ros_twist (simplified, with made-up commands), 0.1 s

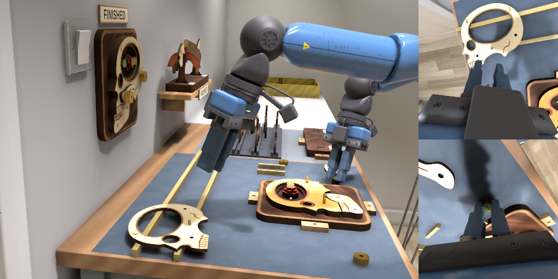R 312 29 23, 19 28 -94, -82 57 0, 16. L 565 362 138, 34 10 -94, -34 -91 -22, 24. Camera 454 1082 371, 15 -95 -25, -99 -17 3

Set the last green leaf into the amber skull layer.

right_twist: {linear: {x: 0.013, y: 0.020, z: 0.107}, angular: {x: 0.00, y: 0.00, z: 0.00}}
right_gripper: {position: 0.012}
left_twist: {linear: {x: 0.000, y: 0.000, z: 0.000}, angular: {x: 0.00, y: 0.00, z: 0.00}}
left_gripper: {position: 0.024}
